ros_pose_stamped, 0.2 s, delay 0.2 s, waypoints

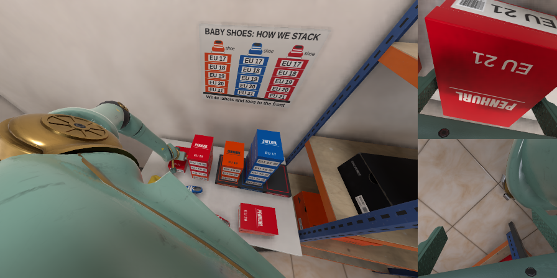R 26 -310 561, 0 1 -100, 1 100 1, 110. L 323 492 762, 39 22 -89, -52 86 -1, 110. Base. Head 41 50. Camera 86 50 1506, 48 42 -77, 65 -76 0
right_pose: {position: {x: 0.0262, y: -0.3099, z: 0.5609}, orientation: {x: 0.006, y: 1.000, z: 0.003, w: 0.001}}
right_gripper: {position: 0.1100}
left_pose: {position: {x: 0.3234, y: 0.4925, z: 0.7621}, orientation: {x: -0.262, y: 0.937, z: 0.058, w: 0.224}}
left_gripper: {position: 0.1098}
base: {forward: 0.0000, left: 0.0000, turn_left: 0.000}
head: {pan: 0.714, tilt: 0.880}

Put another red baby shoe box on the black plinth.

right_pose: {position: {x: 0.0260, y: -0.3100, z: 0.5608}, orientation: {x: 0.007, y: 1.000, z: 0.004, w: 0.000}}
left_pose: {position: {x: 0.3294, y: 0.4951, z: 0.7458}, orientation: {x: -0.262, y: 0.937, z: 0.058, w: 0.224}}
base: {forward: -0.0001, left: 0.0003, turn_left: 0.000}
